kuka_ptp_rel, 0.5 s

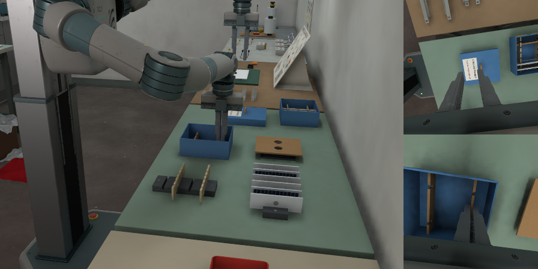R joints 75 33 -91 110 -105 86 -12, 541 -123 30, 0 0 -100, 100 0 0, 4. L joints 120 44 -120 110 -72 75 -31, 566 249 238, 0 -1 -100, 100 0 0, 30. Torso joints 709. Base. Camera 665 -1353 557, -14 92 -38, 99 16 2

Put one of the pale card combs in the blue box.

R: PTP_REL {A1 0.30, A2 0.09, A3 0.17, A4 0.28, A5 0.32, A6 0.27, A7 0.13}
R: GRIP(13.9)
L: PTP_REL {A1 0.03, A2 0.03, A3 0.00, A4 0.07, A5 -0.02, A6 -0.01, A7 0.04}
